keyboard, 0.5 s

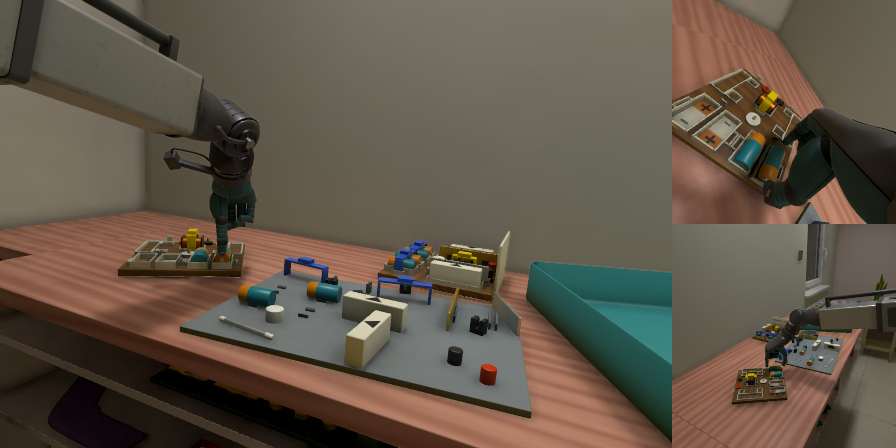R -194 186 759, 0 100 -1, -18 1 98, 34, tips 15 10 122, 15 83 123, 7 36 84, -9 31 77, -18 31 68. Base. Camera 244, 1 18 98, 100 -6 0

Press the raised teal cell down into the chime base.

> d6 r5 s28 x2 little 0 1 1
